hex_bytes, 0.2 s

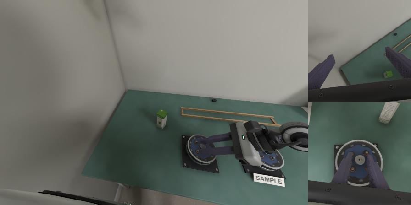R 211 439 184, -59 78 22, 35 0 94, 34. L -99 -85 457, 40 76 52, 79 0 -61, 128. Base. Camera 517, 0 70 72, 100 0 0

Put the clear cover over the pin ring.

8B28547157EF801818A70800800800800800800000800800800
